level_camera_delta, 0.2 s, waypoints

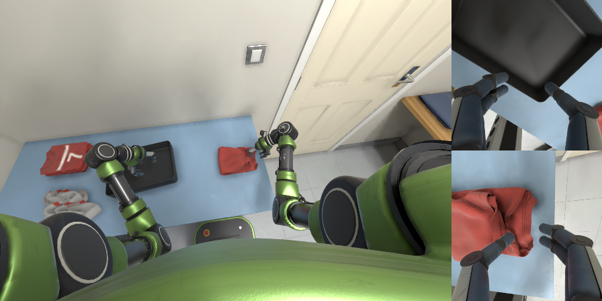R 174 829 409, -16 99 -2, 98 16 12, 40, tips 0 -29 145, 12 28 146, -12 28 146. L -377 730 300, 0 100 0, 68 0 73, 60, tips 0 39 146, 12 -38 147, -12 -38 147. Base. Head -8 62. Camera 1703, 0 88 47, 100 0 0

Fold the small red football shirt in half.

R508484496501510493501t500500500i500500500m500500500 L525501507500506500505t500502500i500497500m500497500 B500500500
